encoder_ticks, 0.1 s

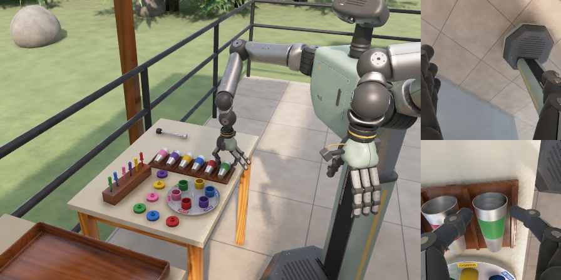R joints 90 54 -124 114 -59 -13 1, 412 -292 44, -1 -1 -100, -82 57 0, 45, tips 0 -33 145, 23 102 129, 0 30 146, -23 102 129. L joints 15 137 -6 125 -70 44 -146, 337 448 437, 0 0 -100, 0 -100 0, 126, tips 0 76 145, 23 -74 147, 0 -74 147, -23 -74 147. Torso joints 789. Base. Camera 834 1042 974, -22 -84 -50, -97 24 1
3069,2659,638,3342,1380,1898,2061,45,0,-33,145,23,102,129,0,30,146,-23,102,129,2218,3607,1980,3466,1251,2544,383,126,0,76,145,23,-74,147,0,-74,147,-23,-74,147,789,0,0,2048

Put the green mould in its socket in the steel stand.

3053,2654,637,3330,1395,1890,2052,46,0,-33,145,23,103,129,0,32,146,-23,103,129,2219,3607,1980,3467,1251,2544,383,126,0,76,145,23,-74,147,0,-74,147,-23,-74,147,789,0,0,2048
